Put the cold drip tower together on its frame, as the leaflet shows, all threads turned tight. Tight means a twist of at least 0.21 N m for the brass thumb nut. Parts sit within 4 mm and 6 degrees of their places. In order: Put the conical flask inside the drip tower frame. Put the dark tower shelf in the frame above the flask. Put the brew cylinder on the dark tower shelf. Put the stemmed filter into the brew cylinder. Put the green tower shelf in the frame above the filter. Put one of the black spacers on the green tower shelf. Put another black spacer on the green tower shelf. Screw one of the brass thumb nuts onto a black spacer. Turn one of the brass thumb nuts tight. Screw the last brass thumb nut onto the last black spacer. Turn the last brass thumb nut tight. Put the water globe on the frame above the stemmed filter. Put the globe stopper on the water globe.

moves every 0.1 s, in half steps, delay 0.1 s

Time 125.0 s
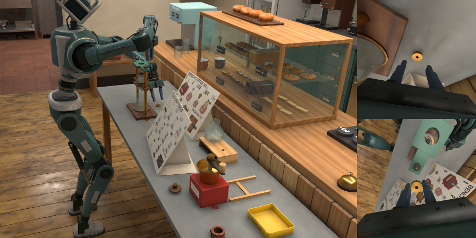C524 R463646789500600500541500591029e461604716 L476730835523592469580500560050e402650885

R474492524500466500500
R483512515500474500500e503500514
R490526507501484502500e503506505
R496522502
R500510500
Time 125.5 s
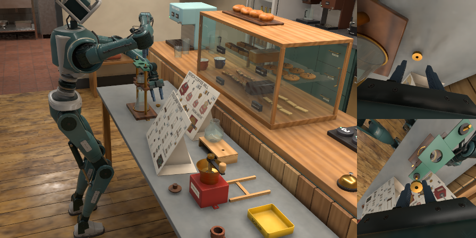C524 R458648793500600500519500598029e462605719 L476730835523592469580500560050e402650885

hold
hold
R500504500
R500508500
R502516499499500498500
R502522499
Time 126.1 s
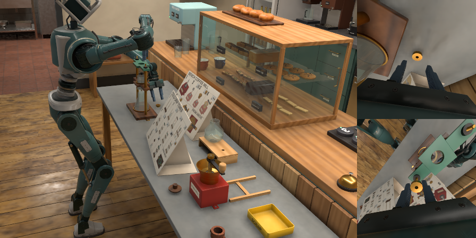C524 R458649793500600500519500598029e462606719 L476730835523592469580500560050e402650885

R500524500
R500524500502500499500
R500520500
R500518500
R500516500
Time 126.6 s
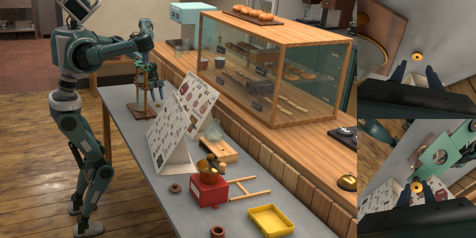C524 R458655793501600501519499598029e463608718 L476730835523592469580500560050e402650885

R500516500
R500512500
R500508500
R500504500
hold
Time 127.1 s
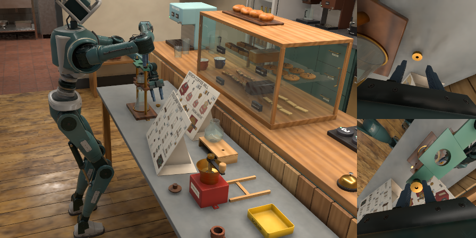C524 R458658793501600501519499598029e464610718 L476730835523592469580500560050e402650885

hold
R500504500500546500500e496490502
R500504500500592500500
R500504500500614500500
R500504500500616500500e494480501
R500504500500616500500
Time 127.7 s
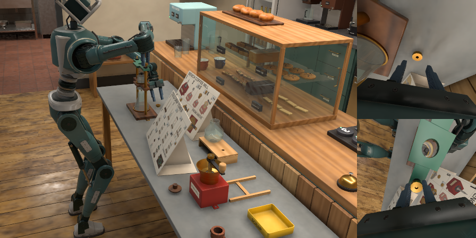C524 R458658793501600500572499569029e463606718 L476730835523592469580500560050e402650885

R500502500500616500500
R500502500500616500500e493480499
R500502500500618500500
R500502500502616499500e492478497
R500502500502614499500
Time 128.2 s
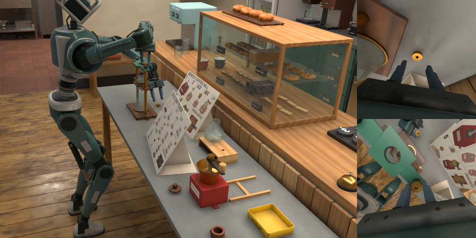C524 R458658793500600500596500472029e461601718 L476730835523592469580500560050e402650885

R500502500502614499500e489476501
R500502500500616500500
R500502500500616500500e489476501
R500502500503616501500
R500502500502614499500e487474502
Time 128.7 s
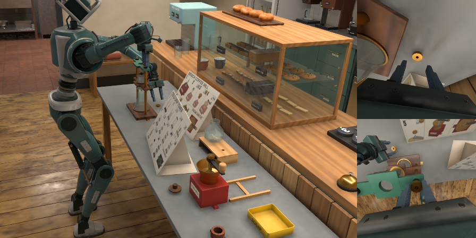C524 R458658793500600500526500403029e458595718 L476730835523592469580500560050e402650885

R501502502502616499500
R501502502502614499500e484472503
R501502502503614501500
R501502502502616499500e482470504
R501502502502608499500
